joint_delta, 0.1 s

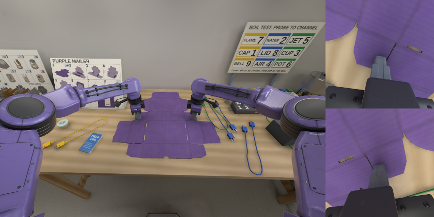R joints 114 26 53 75 -37 -86 -15, 599 -175 15, 1 0 -100, 98 -22 1, 0. L joints 113 21 54 71 -35 -86 -14, 603 142 15, 1 0 -100, -98 -20 -1, 0. Torso joints 650. Base. Head 0 43. Camera 132 0 521, 73 0 -68, 0 -100 0

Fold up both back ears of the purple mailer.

R514514494553492512526500 L519530490563489514517500 B500500500
